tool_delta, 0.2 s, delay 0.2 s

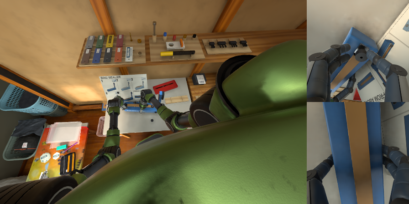R -127 954 369, -30 94 18, 7 -17 98, 81, tips 0 -50 145, 12 48 147, -12 48 147. L -273 903 366, 16 98 7, -40 0 91, 32, tips 0 26 146, 12 -23 146, -12 -23 147. Base. Head -27 66. Camera 997, 0 91 40, 100 0 0

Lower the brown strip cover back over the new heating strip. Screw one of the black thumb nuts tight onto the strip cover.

R500500500500500500485t500517500i500489500m500489500 L470486503500500500497t500497499i500500500m500501500 B500500500
